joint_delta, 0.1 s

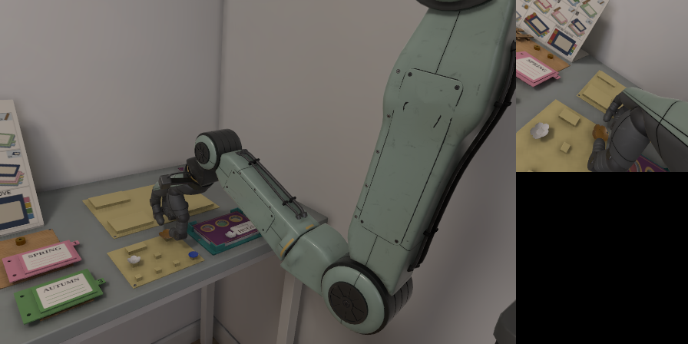R joints -9 -1 116 1 -77 8, 558 102 23, 1 9 -100, 100 5 2, 23, tips 22 27 128, 22 86 130, 8 53 90, -13 49 79. Torso joints 685. Base. Camera -110 393 461, 72 -58 -37, -60 -80 8

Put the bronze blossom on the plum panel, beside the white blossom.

R497500492498511509500t500500500i500500500m500500500r500500500 B500500500
